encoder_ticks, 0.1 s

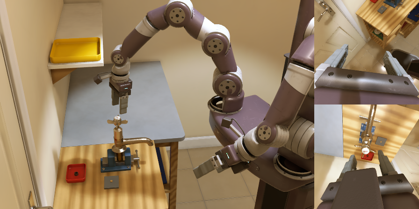R joints 35 20 22 96 0 38 140, 401 -423 1084, 7 -4 -100, -10 99 -5, 60. L joints 14 -19 27 144 85 36 11, 321 118 1150, 46 -49 -74, -89 -29 -36, 94. Torso joints 814. Base. Camera 809 804 1871, -36 -77 -52, -91 42 0
2441,2274,2295,3136,2050,2484,3637,60,2204,1833,2353,3690,3015,2455,2173,94,814,0,0,2048

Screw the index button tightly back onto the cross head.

2442,2171,2329,3239,2053,2376,3633,60,2204,1833,2353,3690,3015,2456,2173,94,814,0,0,2048
